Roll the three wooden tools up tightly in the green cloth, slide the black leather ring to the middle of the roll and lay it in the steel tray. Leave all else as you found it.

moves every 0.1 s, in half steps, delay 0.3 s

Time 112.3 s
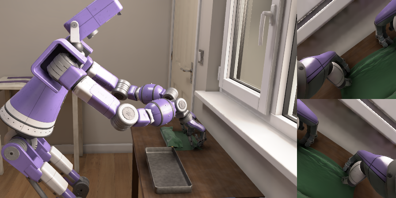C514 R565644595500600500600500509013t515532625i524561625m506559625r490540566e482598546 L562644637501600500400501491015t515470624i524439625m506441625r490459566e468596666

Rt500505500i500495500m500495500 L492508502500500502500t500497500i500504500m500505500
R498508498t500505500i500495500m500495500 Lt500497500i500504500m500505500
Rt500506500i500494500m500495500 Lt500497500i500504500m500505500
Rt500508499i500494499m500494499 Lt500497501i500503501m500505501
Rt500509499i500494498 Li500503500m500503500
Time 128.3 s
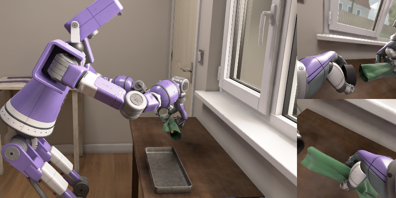C514 R535625609442581511581557509035t514517625i524569626m507565626r490543556e491585548 L528624660520570431402517489062t515491624i521414625m504414625r488419622e422593708

L487506474482468497500
L487506472482466497500
L489506474484468499500
L493506474488476498500
L499504476492486498500
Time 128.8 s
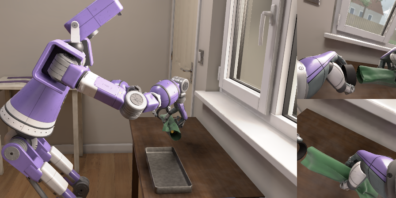C514 R535625609442581511581557509035t514517625i524569626m507565626r490543556e491585548 L526625655538560430408516464062t515491624i521414625m504414625r488419622e413602701

L503502476496494500500
L509498478
L516492485502502500500i499512500m501506500
L520490493504504500500
L520490497506510502500
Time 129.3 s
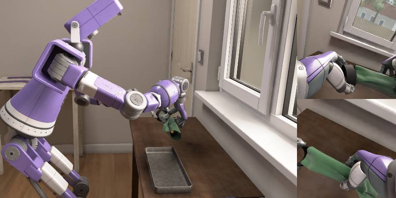C514 R535625609442581511581557509035t514517625i524569626m507565626r490543556e491585548 L526626649547555431413513452062t515491624i521414625m504414625r488419622e410614688

L518492497508518502500
L514492496512526502500
L510494494516530501500
L508494488516530501500
L505496482514528502500
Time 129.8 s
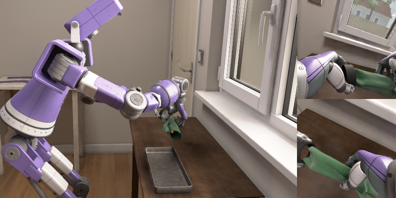C514 R535625609442581511581557509035t514517625i524569626m507565626r490543556e491585548 L531624647538560430408515464062t515490624i521413625m505413626r488419622e419608695

L501496476512522502500
L499496474510516502500
L499498482506510502500
L500500494
hold
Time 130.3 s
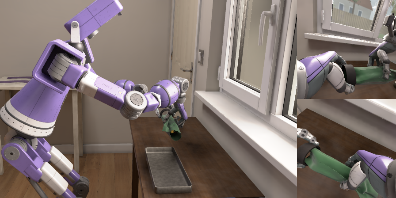C514 R535625609442581511581557509035t514517625i524569626m507565626r490543556e491585548 L531623642521569431402517487062t515490624i521413625m505413626r488419622e428600701

hold
L501498484
L503500466
L504500454
L502500454
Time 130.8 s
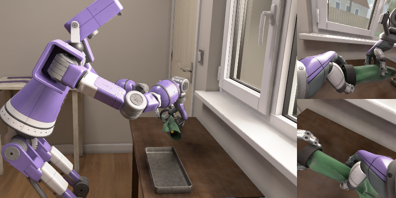C514 R535625609442581511581557509035t514517625i524569626m507565626r490543556e491585548 L531623640520570431402517489062t515490624i521413625m505413626r488419622e429600701

L502498452
L502500452
L503500458
L503500464
L503500468
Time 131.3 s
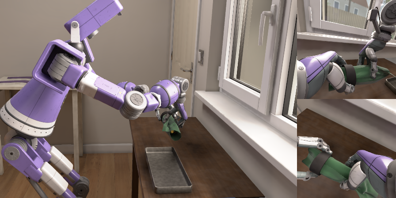C514 R535625609442581511581557509035t514517625i524569626m507565626r490543556e491585548 L532623629520570431402517489062t515490624i521413625m505413626r488419622e432605695

L503500472
L501500474
L501500478
L502500486
hold
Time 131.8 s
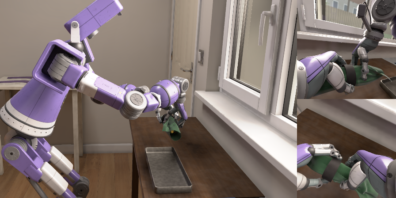C514 R535625609442581511581557509035t514517625i524569626m507565626r490543556e491585548 L532623620520570431402517489062t515490624i521413625m505413626r488419622e435609687

hold
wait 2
R497500480 L497500480
R496500456500500498500 L494500456
R494500428502500498500 L493502426
R493500408502498496500 L493502408
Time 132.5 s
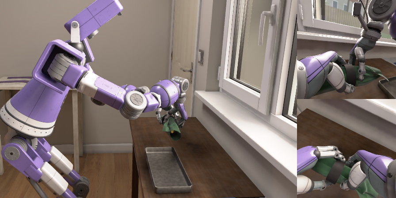C514 R535625608442581511581557509035t514517625i524569626m507565626r490543556e490585547 L532623618520570431402517489062t515490624i521413625m505413626r488419622e436611685

R492500396502498496500 L492502396500498500500e515530423
R490500394500500496500 L492500394
R490500392500500496500 L492500392
R490500392500498496500 L490502392e522510429
R492500392500498496500 L490502392e522504433
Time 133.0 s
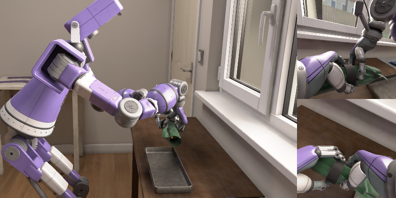C514 R533625587446583512584554510035t514517625i524569626m507565626r490543556e484589526 L530623596520570431402517488062t515490624i521413625m505413626r488419622e439618667

R492502394500500496500 L492502396e515504423
R490502392502500496500 L490502394e507506412
R490500390 L490500392500498500500e515496419
R490500392500498496500 L490500390e532484439
R492500396e454472436 L492500396e546472452
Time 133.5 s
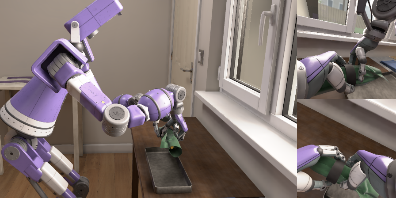C514 R530626559450586511587549510035t514517625i524569626m507565626r490543556e473588505 L528624568520570431402517488062t515490624i521413625m505413626r488419622e443620646

R493504400500500498500 L493504400e551466458
R493506408 L493506408e547462460
R494514432500500500500 L494516434e537470473
R497520462 L497522464e522482489
R500516488 L500518488e510492498
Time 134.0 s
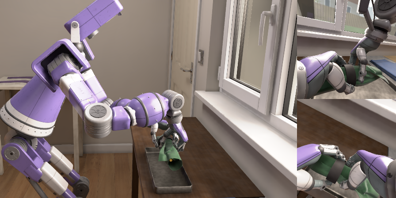C514 R528627532453587512588546511035t514517625i524569626m507565626r490543556e461582490 L525624541521570432402517488062t515490624i521413625m505413626r488419622e454613632

hold
R500502500
hold
hold
hold
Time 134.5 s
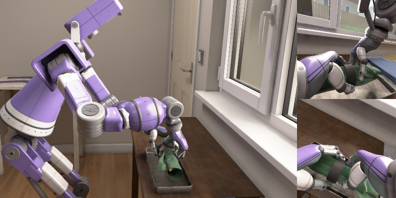C514 R527630524453588512588546511035t513517625i524569626m507565626r490543556e459582488 L524628533521570432402517488062t515490624i521413625m505413626r488419622e457610630

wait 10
R500514500 L500514500e506496506
R498528500 L500528500t502482498m500507499e512494512
R498536500 L500536500e514492512
R500532500500502500500 L500534500e512490510
R500526500 L500528500e510490508
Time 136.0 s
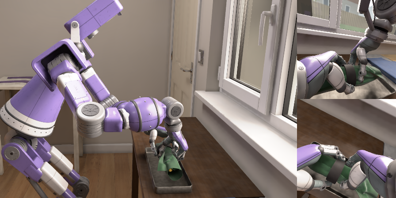C514 R527632524453588512588546511035t513517625i524569626m507565626r490543556e459583488 L524630533521570432402517488062t515490624i521413625m505413626r488419622e458610631

R500522500 L500522502500502500500e506494506
R500512500 L500512500e502498504
Le502500502
hold
hold
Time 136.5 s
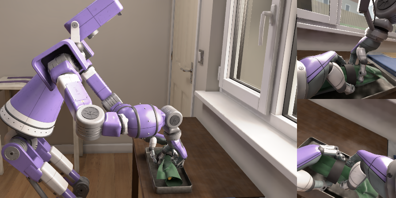C514 R527639524454588512588545510035t513517625i524569626m507565626r490543556e458585489 L524637533520570432402517488062t516490624i521413625m504414625r488419622e460608633

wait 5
Lt500482498
hold
hold
hold
hold
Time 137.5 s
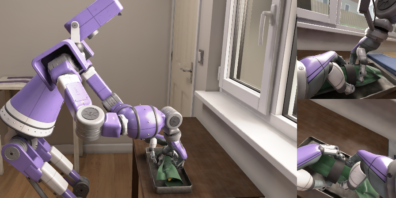C514 R527639524454588512589545510035t513517625i524569626m507565626r490543556e458585489 L524637533520570431402517489062t516490624i521413625m504414625r488419622e460608633

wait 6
R500500500
Rt503519496i499493498m499495497r500499502
Rt502508498i499501499m500505499r500497506
Rt502501500i499507500m500511500r500499507
Rt501499500i499507500m500510500r500499506 Lt501480498i500513499m500507499r499501500
Rt500497500i500506500m500508500r500499506
Ri500502500m500506500r500499504
hold
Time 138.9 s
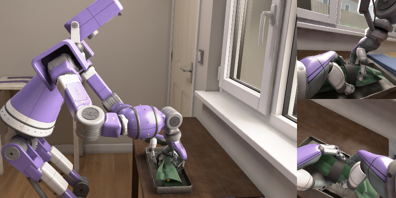C514 R527639524453588512588546510039t515519624i523574626m507573625r490541562e458585489 L524637533520570432402517489062t515490624i521413625m504414625r488419622e460608633

hold
hold
R500498498
R502500492m499500500
R501502484m500499500
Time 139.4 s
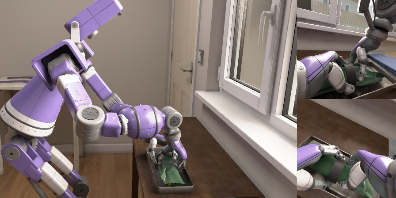C514 R527639524453588512588546510046t515517624i523577626m507579625r490540566e458585489 L524637533520570432402517488061t515490624i521413625m504414625r487420622e460608633

R501502482m500498500
R501502482m500498500
R502502490
hold
hold
